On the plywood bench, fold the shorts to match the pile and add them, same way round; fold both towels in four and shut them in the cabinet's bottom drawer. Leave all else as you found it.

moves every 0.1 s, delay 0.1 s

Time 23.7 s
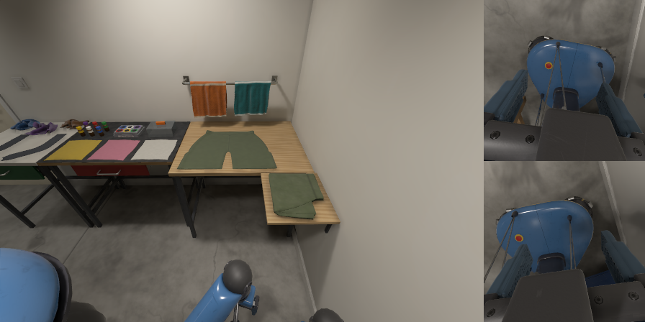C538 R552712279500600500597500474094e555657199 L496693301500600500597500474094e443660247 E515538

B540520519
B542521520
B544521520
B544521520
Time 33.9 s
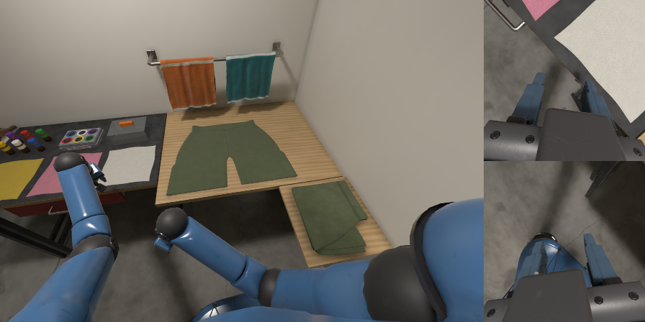C549 R443673311469594515545500589051e523651266 L354671377471591531573500568051e411630290 E492549

E593497
E557498
hold
hold
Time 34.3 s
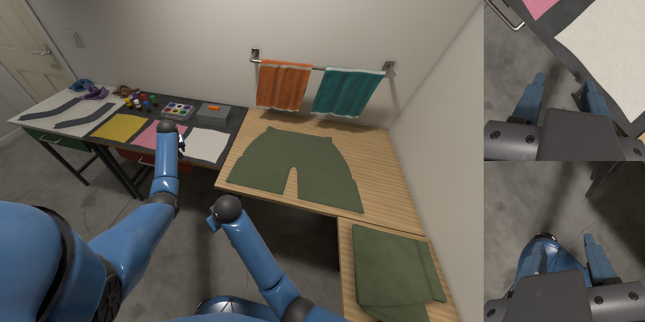C548 R477673326477594526575500566051e535652254 L421671420485591539594500535051e440630319 E514548

hold
hold
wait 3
B500503495
B502510486
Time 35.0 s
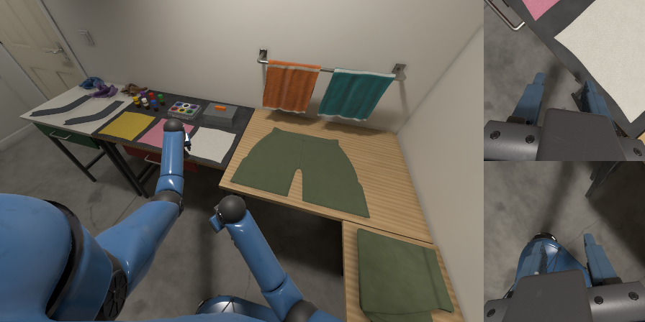C548 R479673326478594526577500564051e535652253 L424671422486591540594500534051e442630320 E515548

L500500500 B504519476
B507528467
B508535458
B510541449
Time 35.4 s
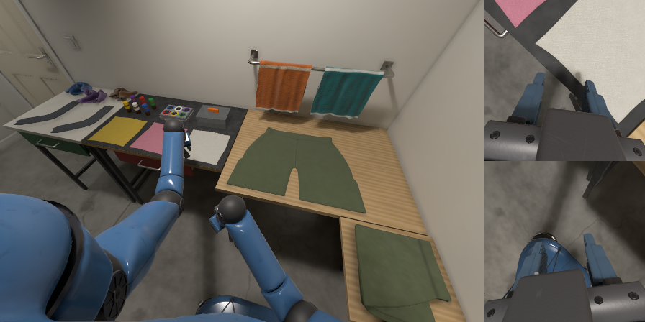C548 R479673327478594527577500564051e534652254 L424671422486591540594500533051e441631321 E515548

B512546441
B514550435
B515554430
B516557426
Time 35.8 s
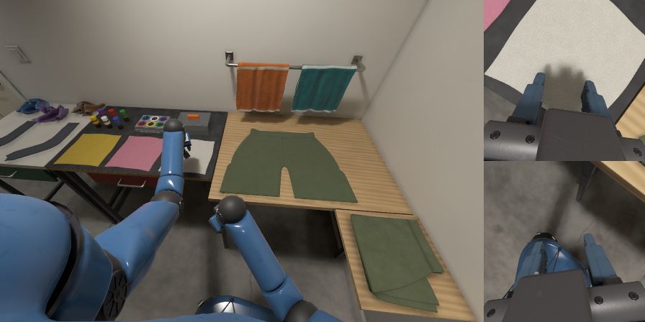C548 R479673327478594527577500564051e535652254 L424671422486591540594500534051e442631321 E515548

B517559424
B517560423
B517559423
B516558424
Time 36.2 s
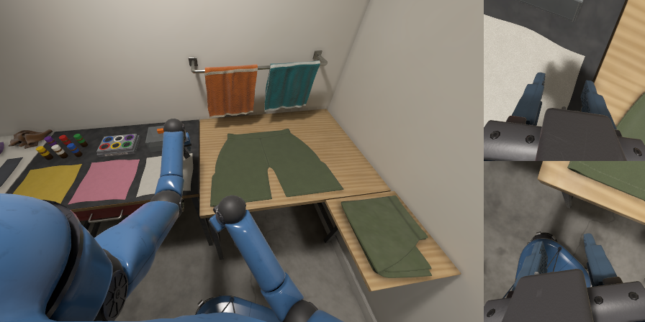C548 R479673327478594526577500564051e536652253 L425671422486591540594500534051e443630320 E515548

B515556428
B514553432
B513548437
B511543444
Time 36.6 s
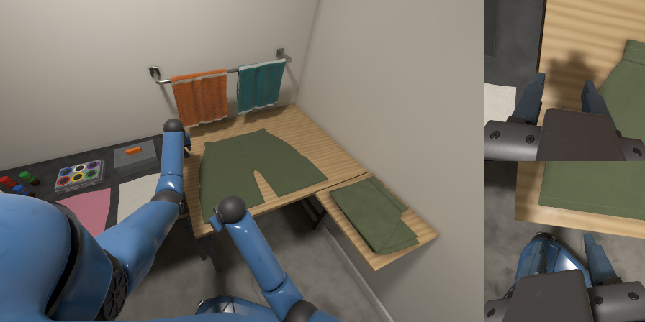C548 R479673326478594526577500564051e536652253 L425671422486591540594500534051e443630320 E515548

B510537452
B508531461
B505523470
B503516480
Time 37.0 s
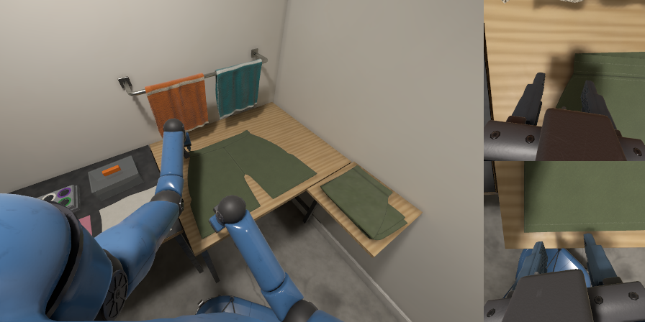C548 R479673326478594526577500564051e536652253 L425672422486591539594500534051e443630320 E515548

B501508490
hold
hold
hold
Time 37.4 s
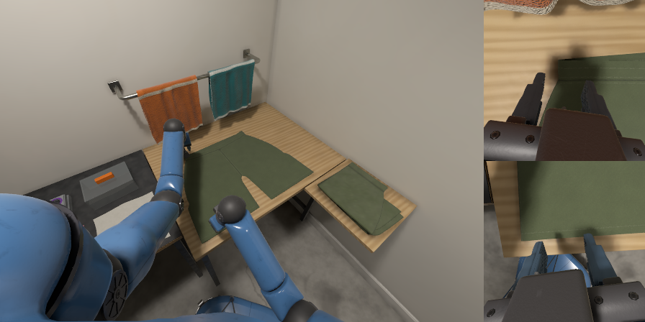C548 R479673326478594526577500564051e536652253 L425672422486591539594500534051e443630320 E515548

hold
hold
hold
hold
